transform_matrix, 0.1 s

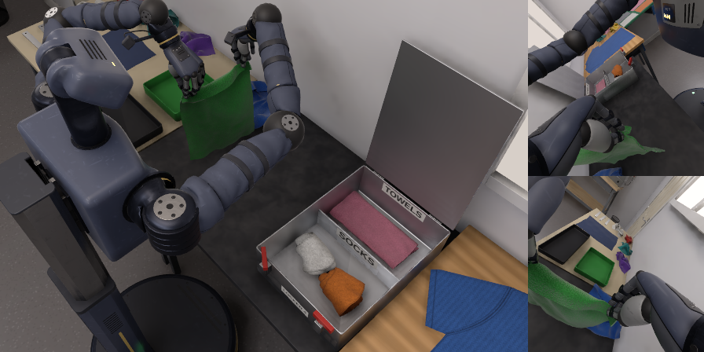R 570 148 1132, 0 0 -100, 11 99 0, 0, tips 16 38 126, 20 54 126, 4 52 126, -12 47 122, -28 49 109. L 375 152 1132, 0 0 -100, -5 100 0, 0, tips 13 -38 125, 21 -50 126, 5 -50 126, -12 -47 122, -27 -49 109. Base. Camera -148 -738 2062, 41 45 -79, 73 -68 -1
right matrix: -0.994 0.109 -0.001 0.570 0.109 0.994 0.005 0.148 0.002 0.005 -1.000 1.132; gripper: 0.000; thumb: 0.016 0.038 0.126; index: 0.020 0.054 0.126; middle: 0.004 0.052 0.126; ring: -0.012 0.047 0.122; little: -0.028 0.049 0.109
left matrix: -0.999 -0.048 0.000 0.375 -0.048 0.999 -0.001 0.152 0.000 -0.001 -1.000 1.132; gripper: 0.000; thumb: 0.013 -0.038 0.125; index: 0.021 -0.050 0.126; middle: 0.005 -0.050 0.126; ring: -0.012 -0.047 0.122; little: -0.027 -0.049 0.109
base: 0.000 0.000 0.000

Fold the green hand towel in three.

right matrix: -0.994 0.109 -0.001 0.569 0.109 0.994 0.004 0.149 0.001 0.004 -1.000 1.132; thumb: 0.020 0.074 0.108; index: 0.019 0.034 0.117; middle: 0.005 0.042 0.121
left matrix: -0.999 -0.048 0.000 0.374 -0.048 0.999 -0.002 0.152 0.000 -0.002 -1.000 1.132; thumb: 0.018 -0.070 0.109; index: 0.019 -0.032 0.116; middle: 0.005 -0.041 0.120
